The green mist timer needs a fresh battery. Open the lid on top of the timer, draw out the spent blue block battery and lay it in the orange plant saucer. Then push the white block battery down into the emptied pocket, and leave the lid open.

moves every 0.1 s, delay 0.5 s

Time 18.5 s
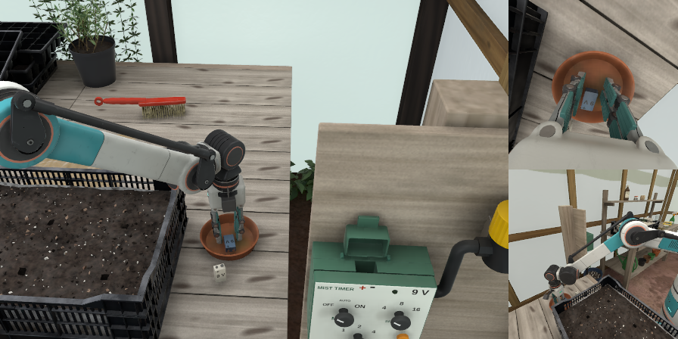C538 R483721476500600500598500520038e409596407

R499469493500499500500
R499466484500498500500
R499477470500497500500
R498492458500497500500
R498499453500496500500
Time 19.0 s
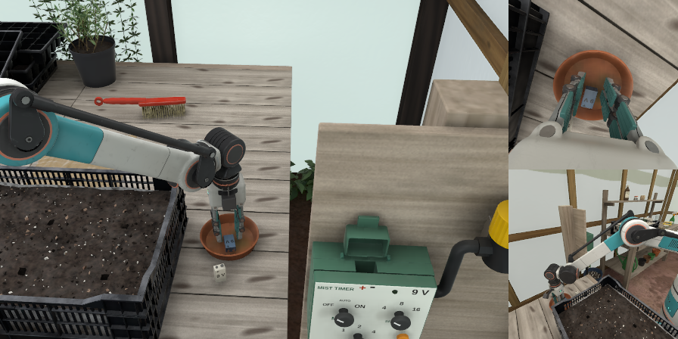C538 R483718476500600500598500520038e409595407

R498501453500496500500
R497501453499496500500
R498501456499496500500
R498500465500497500500
R499500476500497501500
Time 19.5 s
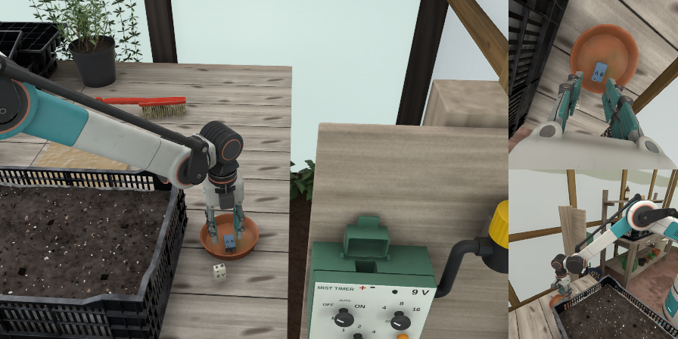C538 R482707461500600500597500525046e408579400

R499499488
R499499496499500500500
hold
hold
R500505500
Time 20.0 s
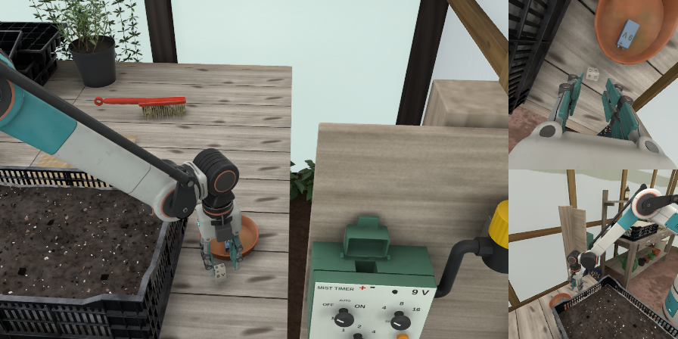C538 R481708439500600501595499531046e410570391

R500511500500499500500
R500513500
R500511500
R500506500
hold
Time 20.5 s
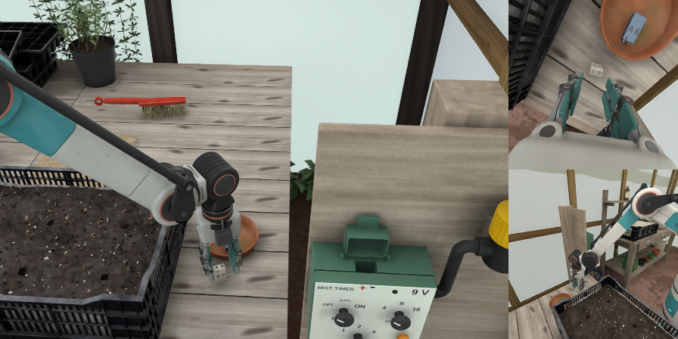C538 R481709437500600500595500532046e410569389

hold
R500498499500500500479
hold
hold
hold
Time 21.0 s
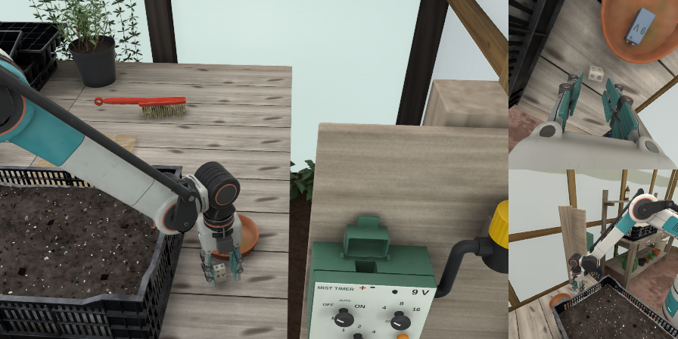C538 R481715438500600499594500533046e412574391

hold
hold
hold
hold
R501500495504500501500
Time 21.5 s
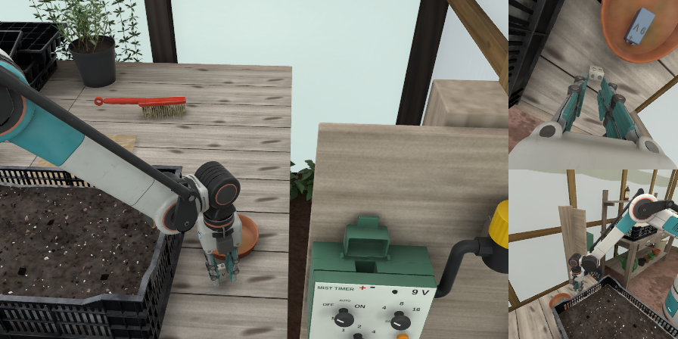C538 R481715438500600499594500533025e412574391

R502501491507500502500
R504503487508500503500
R504505486507500503500
R505507486
R505510486499500500500
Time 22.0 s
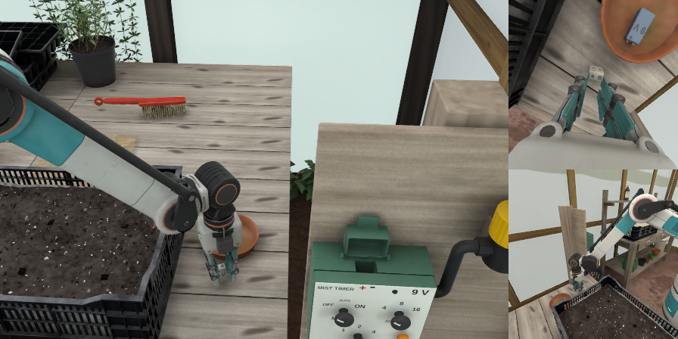C538 R481715438500600500594500533026e412574391

R504514487496500498500
R503515489493500497500
R502511492492500497500
R501508495493500497520
R500505497
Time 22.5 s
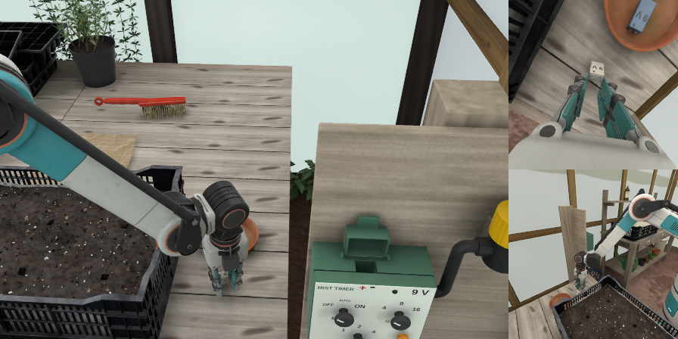C538 R483716431496599511594500533026e416574385

hold
R500499499499500500500
hold
hold
hold
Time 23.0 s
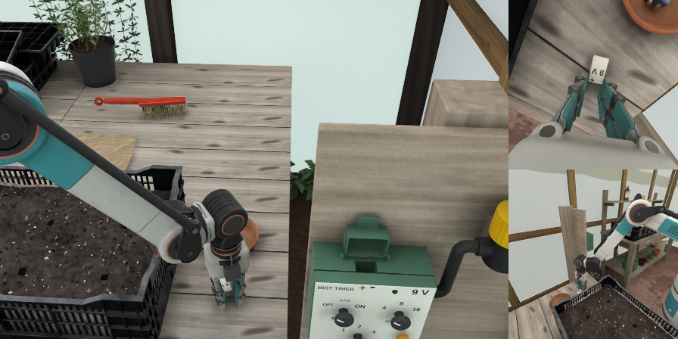C538 R485723427500600501594500533026e417579386

hold
R496497510
R492496520
R490497525
R490499525
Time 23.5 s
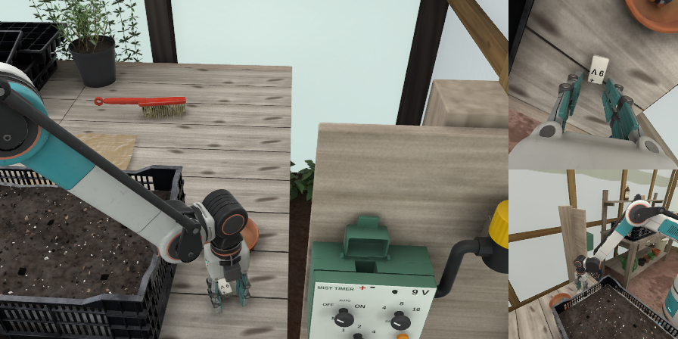C538 R485723427500600500594500533046e417579387

R491500523
R493500518
R496500510
hold
hold
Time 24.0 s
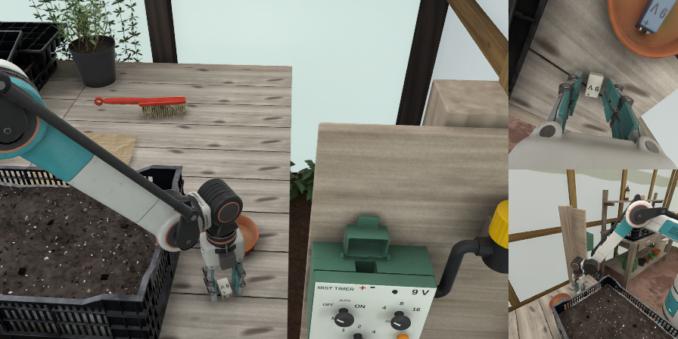C538 R482723436500600500594500533046e415580391

R500498499501500500460
R500498499500500500460
R500499499500500500460
R499499500500500500461
hold
